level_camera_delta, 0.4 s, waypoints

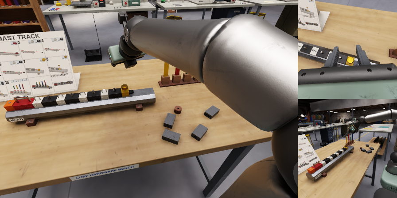R -108 256 512, -39 65 65, 86 0 52, 42. Base. Head -10 41. Camera 1330, 0 66 76, 100 0 0

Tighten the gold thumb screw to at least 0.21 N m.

R495506498483446483500
